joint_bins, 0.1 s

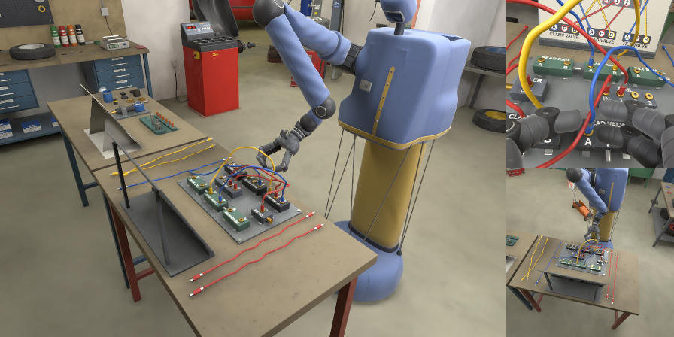R joints 118 4 -136 130 -76 -48 -49, 733 -58 123, 82 -7 -57, -3 -100 8, 16, tips 0 -20 159, 15 19 160, -15 18 160. Torso joints 692. Base. Camera 1507 855 830, -53 -68 -51, -79 61 1

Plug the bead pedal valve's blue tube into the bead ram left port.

128 128 128 128 128 128 128 25 128 128 128 128 128 128 128 128 128 128 128 128 128
